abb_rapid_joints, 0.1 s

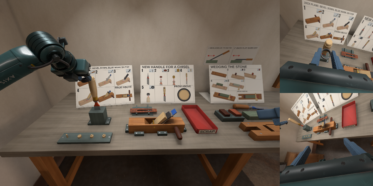R joints 112 128 -67 133 -55 78 17, 260 -392 274, 70 37 -61, 10 -90 -43, 110. L joints 94 32 -66 92 -123 82 47, 622 118 297, 76 -13 -64, -17 -99 1, 32. Torso joints 274. Base. Camera 119 -20 452, 87 -19 -44, -22 -98 0
T_ROB_R: MoveAbsJ [112.3,128.2,-67.5,132.7,-55.2,78.2,17.1], vmax, fine, tool0;
T_ROB_R: g_MoveTo 110.0;
T_ROB_L: MoveAbsJ [94.4,31.6,-66.4,92.0,-122.9,81.6,46.6], vmax, fine, tool0;
T_ROB_L: g_MoveTo 31.6;
Set_torso [273.8];
Set_base [0.0,0.0,0.0];

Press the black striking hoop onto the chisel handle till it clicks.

T_ROB_L: MoveAbsJ [96.2,26.4,-66.6,82.0,-123.1,79.4,42.4], vmax, fine, tool0;
T_ROB_L: g_MoveTo 0.0;
Set_base [-0.1,0.0,0.0];
